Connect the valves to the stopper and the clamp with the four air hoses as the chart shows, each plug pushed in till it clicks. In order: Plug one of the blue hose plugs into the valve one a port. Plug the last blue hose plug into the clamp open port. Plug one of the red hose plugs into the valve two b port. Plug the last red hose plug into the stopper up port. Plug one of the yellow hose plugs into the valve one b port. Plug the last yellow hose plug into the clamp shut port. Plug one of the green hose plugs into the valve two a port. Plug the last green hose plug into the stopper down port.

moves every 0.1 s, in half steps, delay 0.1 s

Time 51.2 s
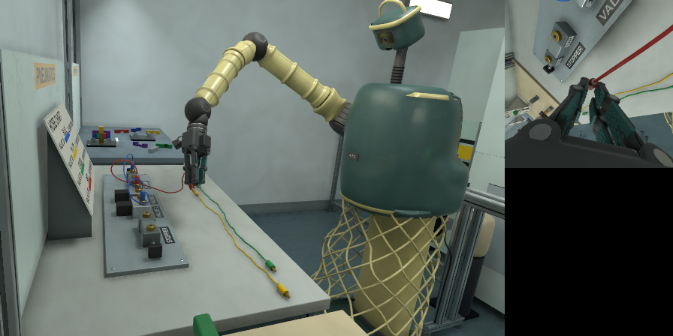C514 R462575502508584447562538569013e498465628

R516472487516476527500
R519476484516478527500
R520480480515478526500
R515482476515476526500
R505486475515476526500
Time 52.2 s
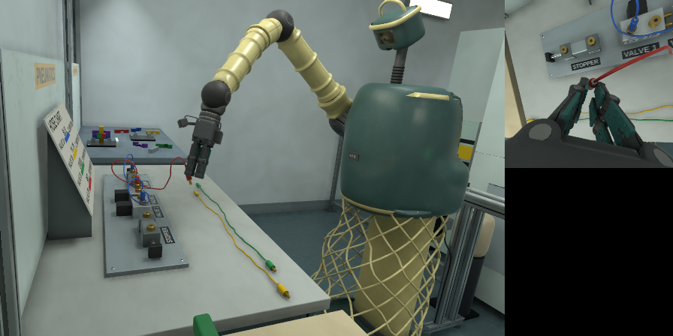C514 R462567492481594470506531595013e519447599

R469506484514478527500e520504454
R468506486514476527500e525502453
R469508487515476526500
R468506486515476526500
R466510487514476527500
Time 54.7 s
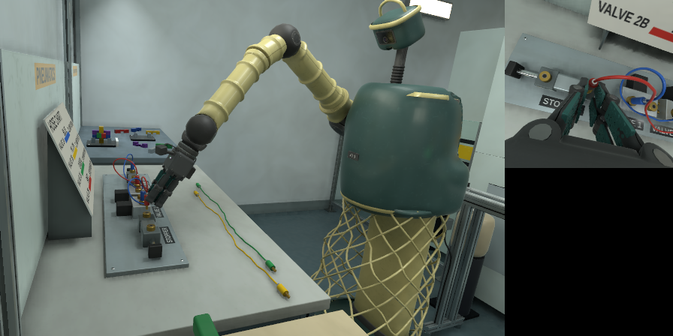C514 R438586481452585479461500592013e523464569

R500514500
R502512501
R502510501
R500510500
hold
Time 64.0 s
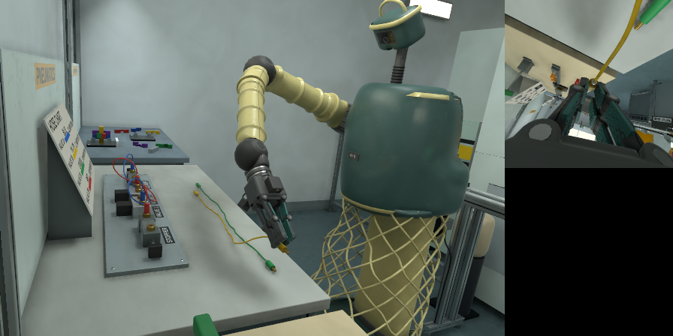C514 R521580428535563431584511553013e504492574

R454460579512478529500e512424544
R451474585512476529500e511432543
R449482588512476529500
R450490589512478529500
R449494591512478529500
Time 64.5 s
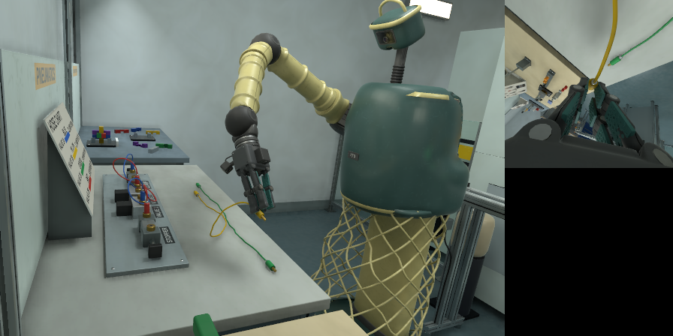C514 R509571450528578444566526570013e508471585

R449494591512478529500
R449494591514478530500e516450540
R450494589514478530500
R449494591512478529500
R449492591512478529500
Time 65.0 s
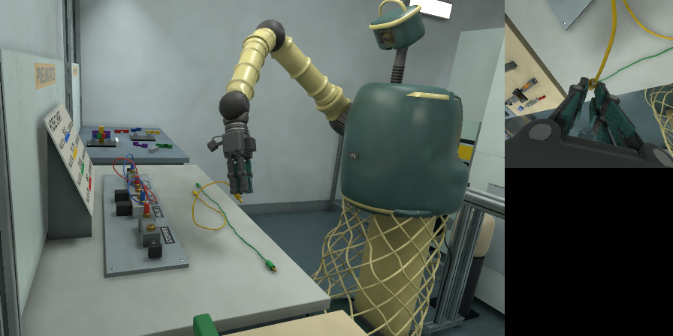C514 R496570474516589458543533584013e512457597

R450494589514478530500
R448494589514478530500e525458535
R448494589514478530500e523462538
R448494589512478529500
R448492589512478529500
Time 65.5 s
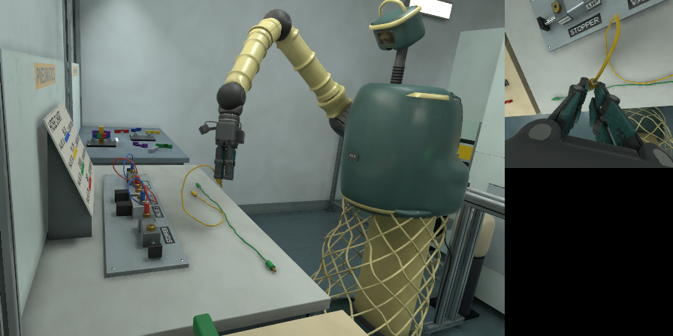C514 R482568498498595469516531594013e517445607

R447492587511478530500
R444494584512478532500
R437496580514478530500e525472516
R426500571512480529500e517482511
R416504555512480529500e511492493
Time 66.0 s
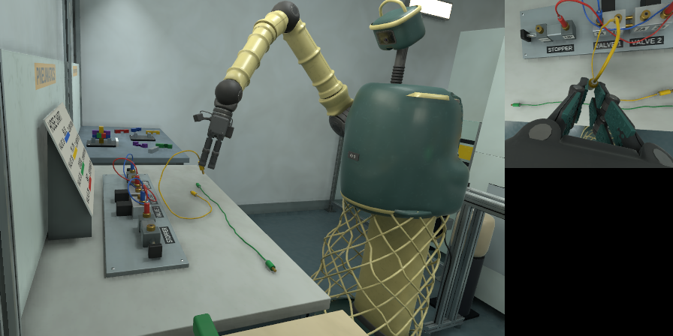C514 R467566520478595476489522597013e525436615

R406508536511478530500
R403512509511478530500
R403516488512478532500
R404520471511482528500e494534424
R405526461507486522500e475548434
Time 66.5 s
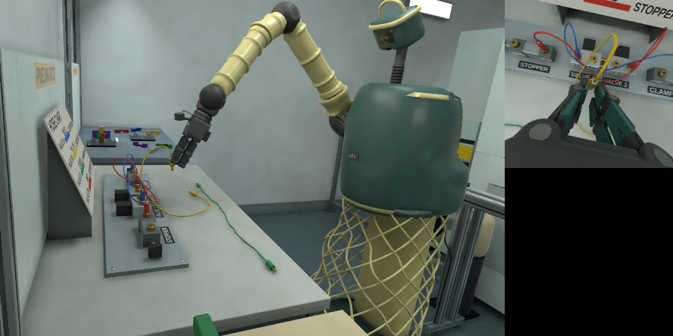C514 R442568525458588479466506594013e525438608

R413534463505490515500e465556449
R428540470e462558465
R453538478499498504500e470548474
R476530488
R492520494
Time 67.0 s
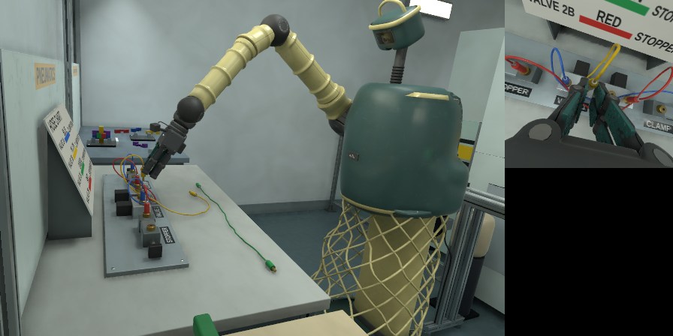C514 R423577517452585480461500592013e516452598

R497512497
R498504499
hold
hold
hold
hold
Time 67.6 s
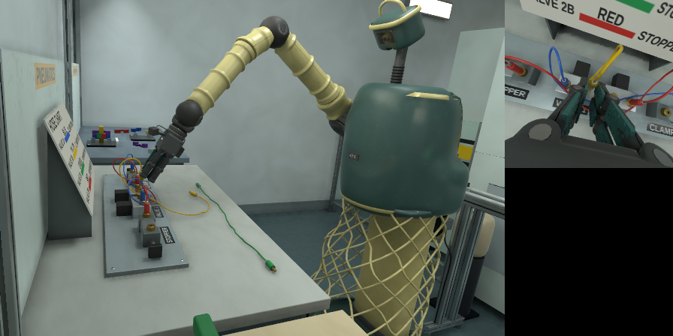C514 R423579517451585479461500592013e515454595

hold
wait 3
R500512500
R500522500
R500528500
R500526500
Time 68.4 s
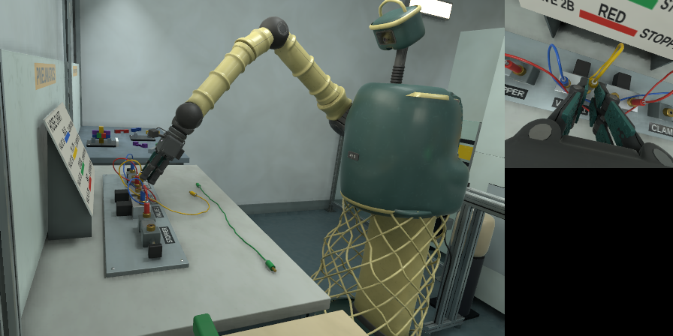C514 R423582517452585479461500592013e514455594

R500524500
R500520500
R501518498
R501514498
R500512500
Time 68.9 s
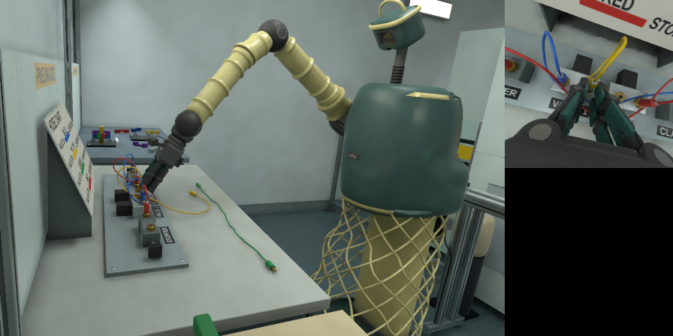C514 R422588517452585479461500592013e514458590

R502512501
hold
R500508500
hold
hold
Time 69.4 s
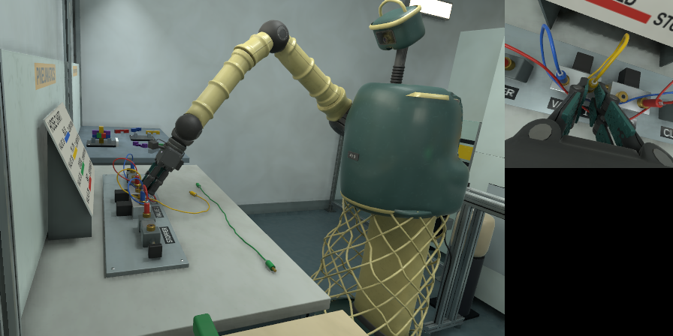C514 R423590517451585479461500592013e514459589

R500510500
R500518500
R500522500
R500524500
R500524500
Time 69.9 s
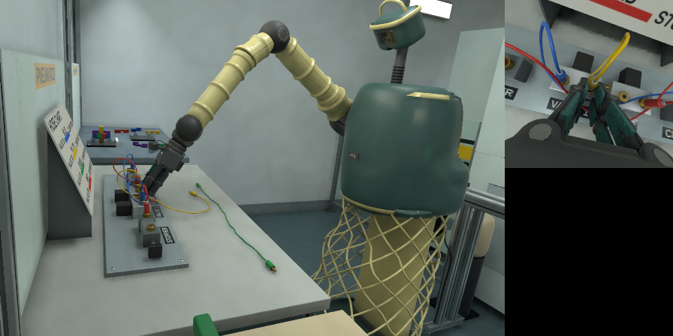C514 R423591517451584479461500592013e515459587

R500516500
R500508500
R500500500e485504524
R500496500
R500494500
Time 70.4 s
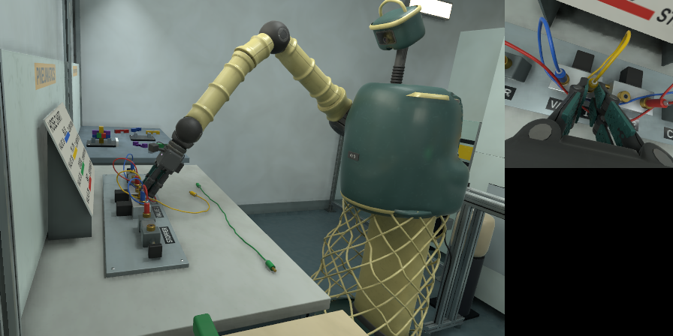C514 R423592517451585479461500592013e515460587

hold
hold
hold
R500494500499500502522
hold
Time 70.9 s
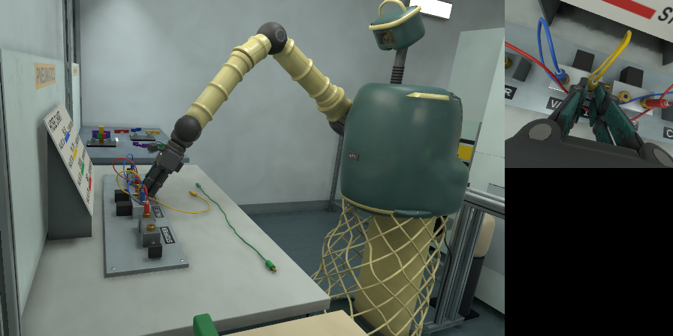C514 R423592517452585479461500592013e513460589

hold
R503502500
R504494501
R509478502
R518454507503500500500
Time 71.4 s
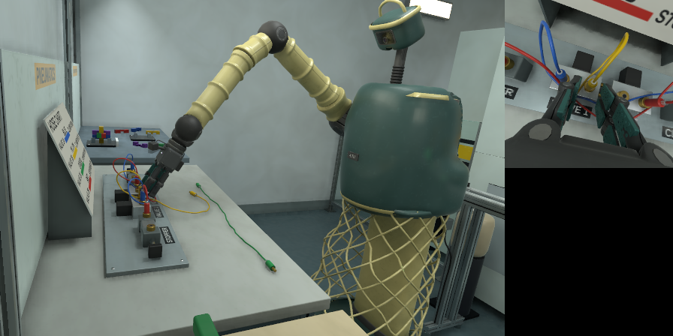C514 R423590517451585479461500592036e514459589

R529436512504496498500
R532434514511490496500
R528448513521482494500
R522462511528478492500
R521466510531476492500
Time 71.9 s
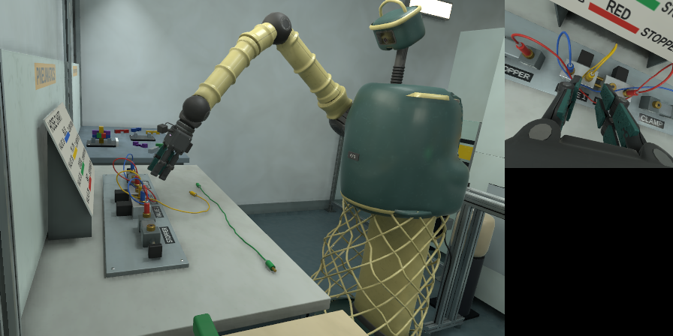C514 R430576520455588484452491587035e517450599

R522466511529476493500e487500531
R525468514529476493500
R523472519531476492500
R523478522531476492500
R524482528531476492500
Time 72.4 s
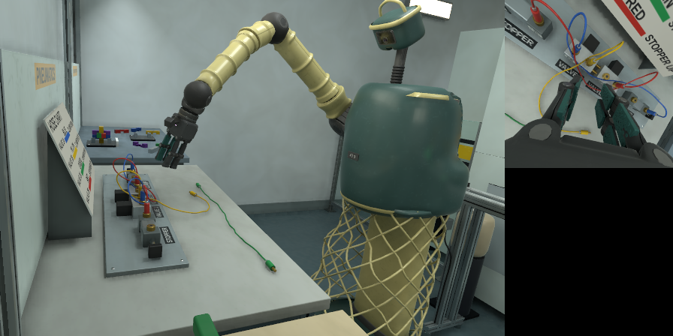C514 R436567524463593500433473570036e515449606

R523486535529476493500
R520492538529476493500
R517496538531476492500
R517502538531476492500
R517504538529476493500e500500500
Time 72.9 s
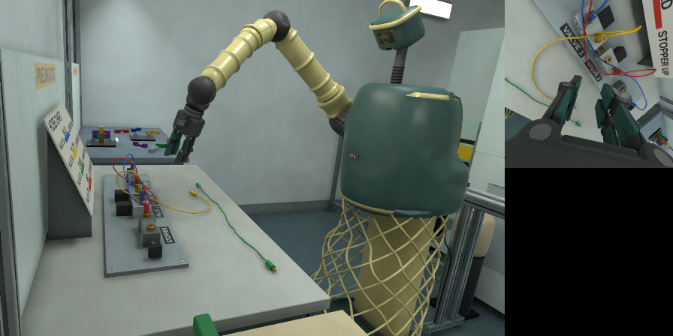C514 R441565534467593518418463544035e516446608

R516506540529476493500
R513508540529476493500
R512512539531476492500
R512512539531476492500
R512512539529476493500
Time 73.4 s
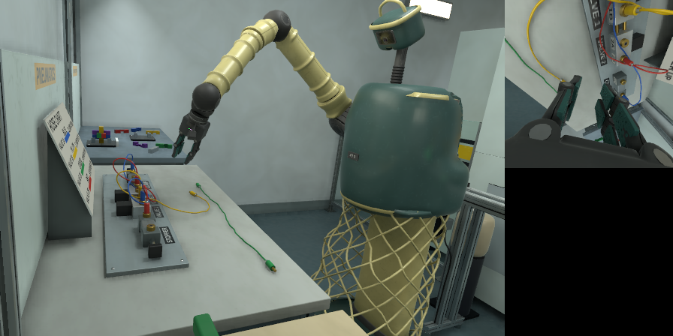C514 R445567544467588535409461513035e517446607

R510512540529476493500
R512514539529478493500
R509516536529476493500e501506483
R510520535529476493500e500506482
R510520535529476493500e503506479
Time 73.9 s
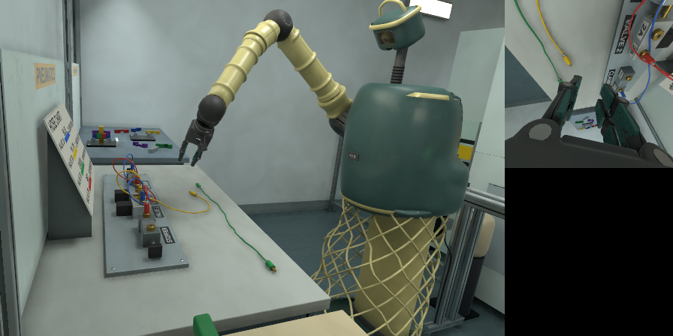C514 R448571555463579549407467482035e518446603

R510520535531476495500e505508473
R510524532531476495500
R508526528529476493500
R508530528529476493500
R508532525529476493500
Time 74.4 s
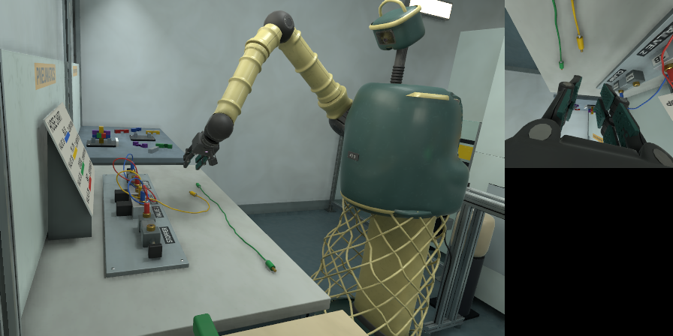C514 R450578563455566560413482454035e519449596

R507534519529476493500
R504540514526480494500e494530464
R504552511522482495500e487540463
R502554507514488496500
R502540501
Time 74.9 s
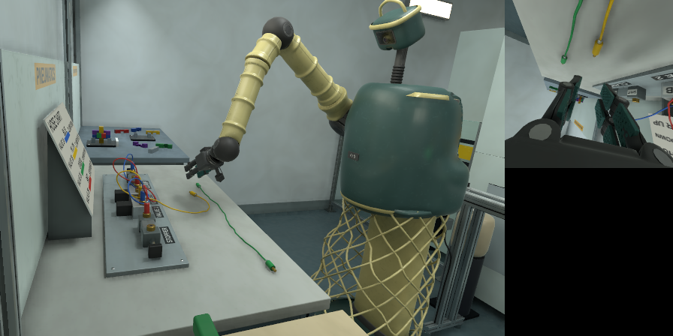C514 R451589568446554565423500436035e518456586

R500524500
R500512500
R500506500
hold
hold
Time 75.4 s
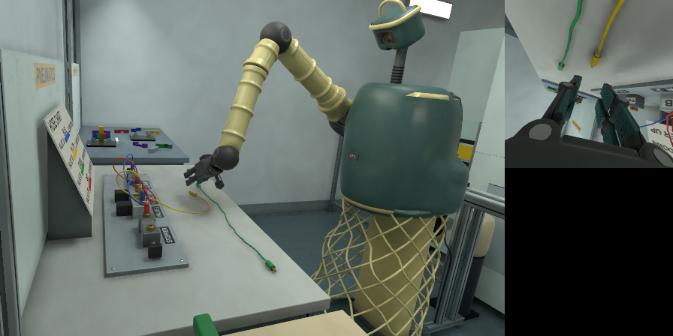C514 R451595568446553565424501436035e516461583

hold
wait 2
R504512501
R506526502502498501500
R505540504e488528487
R503544503
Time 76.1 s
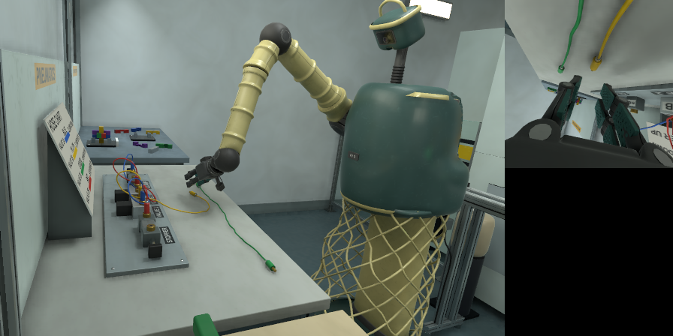C514 R452597568445553565424500435035e516462581

R502538501
R503526500
R503512500
R500504500
hold
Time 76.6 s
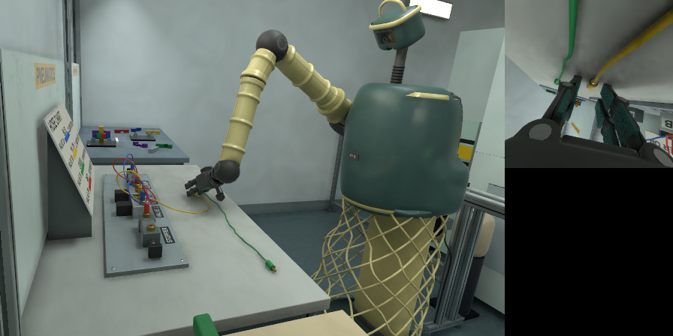C514 R452605569445553565424501435035e514468578

hold
R500502500498500499464
hold
hold
hold
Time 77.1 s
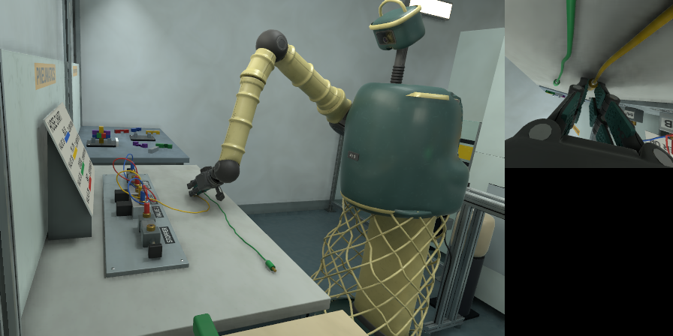C514 R452606569445553564424500435013e513468579

R502498501
R502482501
R499464502e508474515
R500446500493506502500e510460532
R500438500486514504500e511452543
R500442500478520505500e507452551
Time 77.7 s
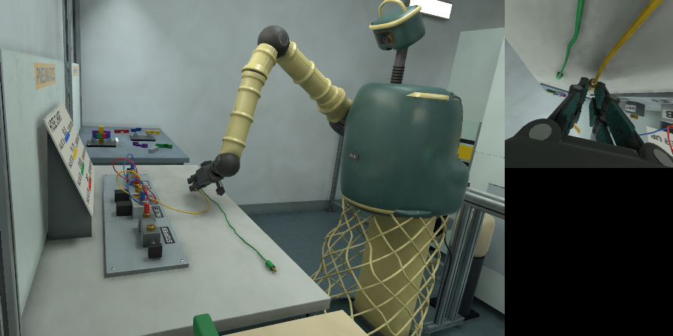C514 R452599569446554564423499436013e515463582

R499452502474524506500e501458554
R497458503471524507500
R497460503471524507500
R495458506471526507500
R495460506471526507500
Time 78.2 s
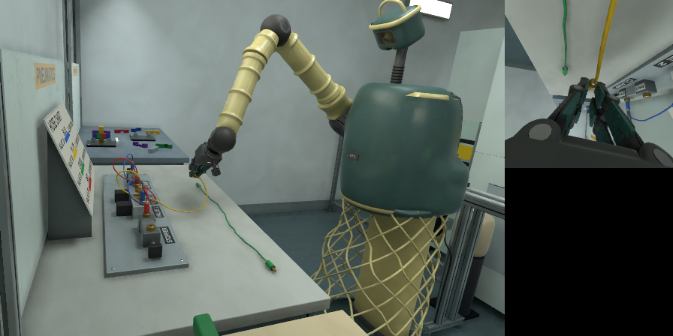C514 R452586569455567559413481455013e516451596

R492460509471524507500e500470568
R492462512471524507500
R490462515471524507500
R489464517471524507500
R486468520471524507500
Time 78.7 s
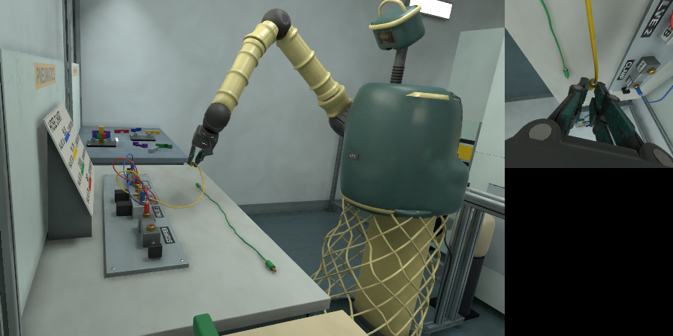C514 R450575572463579549407466484013e517443613

R484472525471524507500
R479478527471524507500e499490575
R477482527471526507500
R471486525471524507500
R466488518471524507500
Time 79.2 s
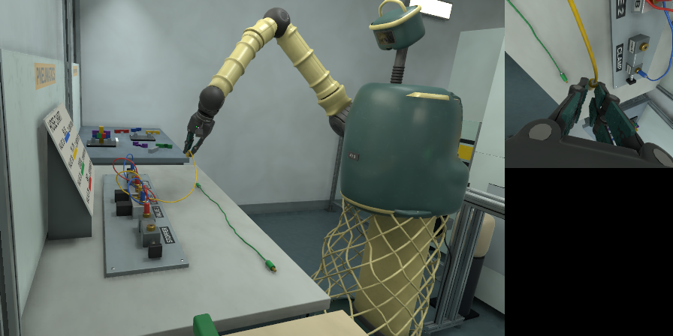C514 R445568579467588534410460516013e518439632

R464492511471524507500
R461496506471524507500
R459498499471524507500e486516544
R457500495471524507500e486516538
R460502492469524508500e487516528
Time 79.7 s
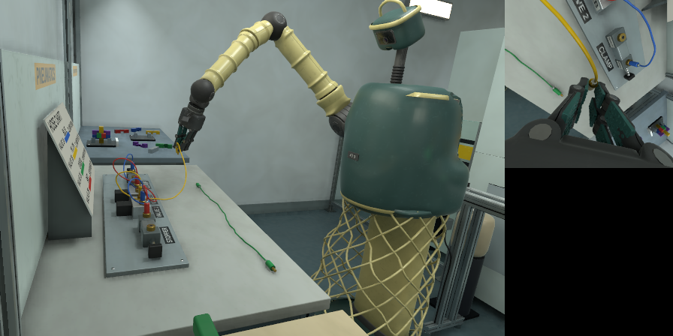C514 R435567582467593516419464546013e516441646

R461502488469524508500e489514522
R462504486469524508500e487516518
R460506485472524508500e487514512
R460508485471524507500
R462508483471524507500
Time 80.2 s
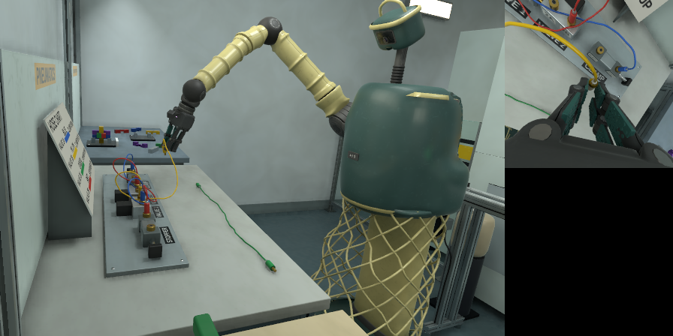C514 R423568579463593499435475572013e512446651

R463508482469524508500
R462508480469524508500
R458512478469524508500
R451516477472524508500e486516470
R444526476483514504500
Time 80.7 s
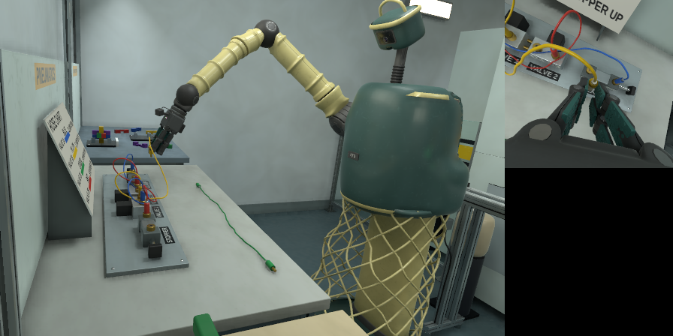C514 R412570574455588483455494589013e509449650

R444536473495504503500
R459536481
R482528490
R498514496
R501506498500500500500
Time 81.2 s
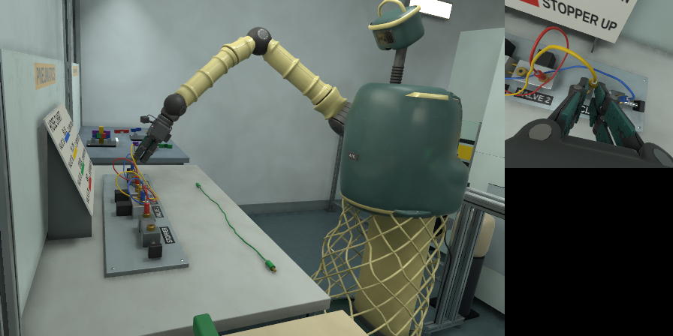C514 R400579569452585479461500592013e502458643

hold
hold
hold
hold
hold
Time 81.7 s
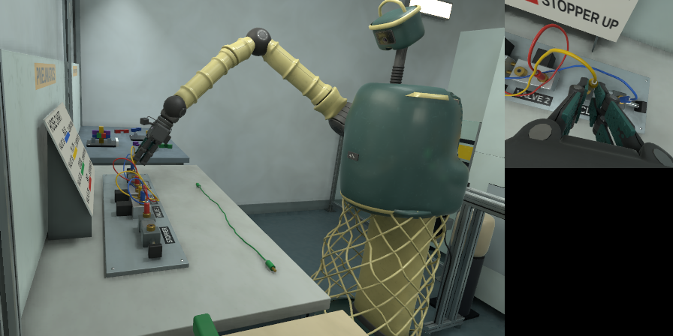C514 R400580569452585479461500592013e502458643

hold
R500510500
R500518500
R500524497
R500524497
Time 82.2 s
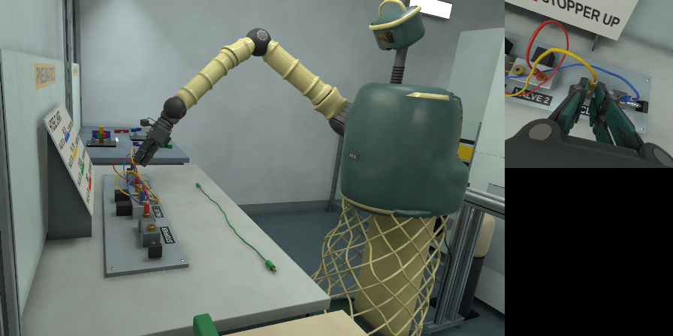C514 R400582569452585479461500592013e501459642

R501522498e493508489
R501520498e494508492
R502518501e495506490
R502514501e497506492
R501512498e498504493
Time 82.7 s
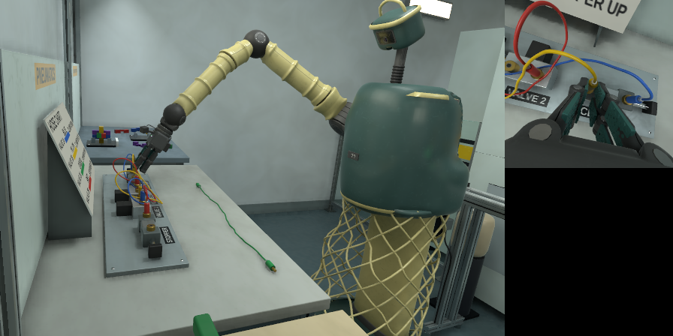C514 R400588569452585479461500592013e500461639

R501510498e498506493
Re498504496
hold
R500504500
hold
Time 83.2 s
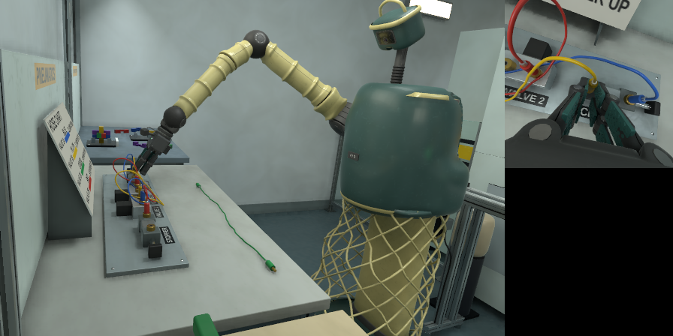C514 R400589569451585479461500592013e499462637

hold
hold
hold
R501510498
R501516498
R501520498
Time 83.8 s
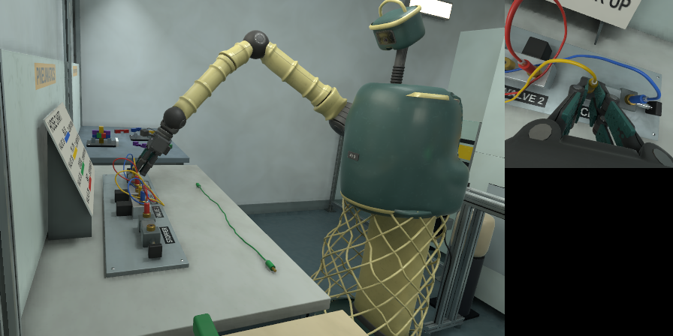C514 R400590569451585479461500592013e499462637

R500524500
hold
hold
R500506500
R500500500
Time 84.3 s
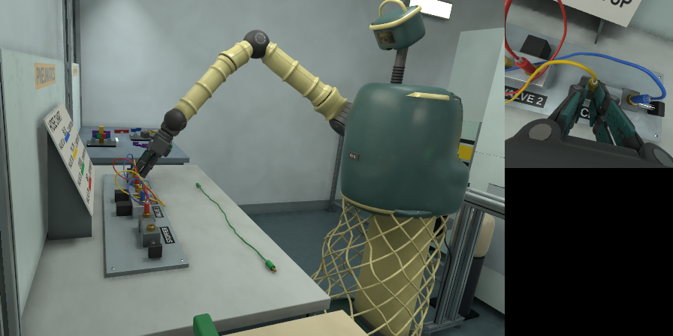C514 R400592569451584479460500592013e499462634

R500496500
R501494498
hold
R501494498
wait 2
R501494498499500502522
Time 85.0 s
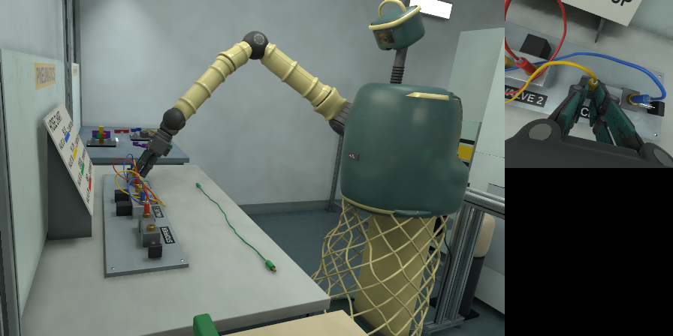C514 R400592569452585479461500592013e499463637

hold
hold
hold
hold
hold
